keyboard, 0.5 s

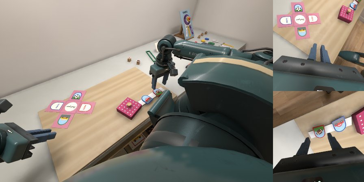R 116 410 464, -1 100 1, -84 -1 -54, 60. L -282 370 178, 28 79 55, 90 -1 -44, 14. Base. Head -54 45. Camera 484, 0 70 71, 100 0 0

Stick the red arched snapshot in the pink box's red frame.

R> a4 f31 s9 q1
